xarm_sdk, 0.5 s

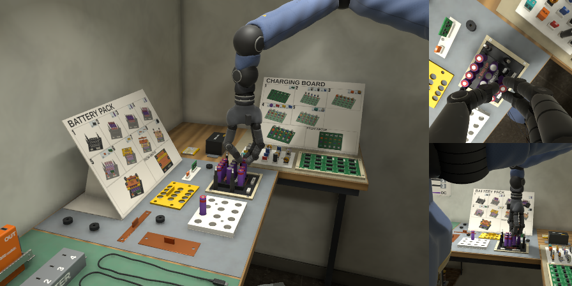R 658 -363 897, -2 -1 -100, -88 -48 2, 4, tips 0 -13 176, 15 13 178, -15 13 178. Base. Camera 459 615 1320, 27 -90 -35, -96 -30 1
arm.set_servo_cartesian([658.4, -363.0, 897.1, 178.7, 0.3, -61.1])
arm.set_gripper_position(23)
arm.move_thumb(0.0, -13.3, 175.9)
arm.move_index(15.2, 13.4, 177.6)
arm.move_middle(-15.2, 13.1, 177.6)
base.move(0.0, 0.0, 0.0)

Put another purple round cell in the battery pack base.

arm.set_servo_cartesian([658.9, -363.2, 882.7, 178.6, 0.4, -61.1])
arm.set_gripper_position(2)
arm.move_thumb(0.0, -4.5, 172.0)
arm.move_index(15.2, 6.4, 174.9)
arm.move_middle(-15.2, 6.8, 175.3)
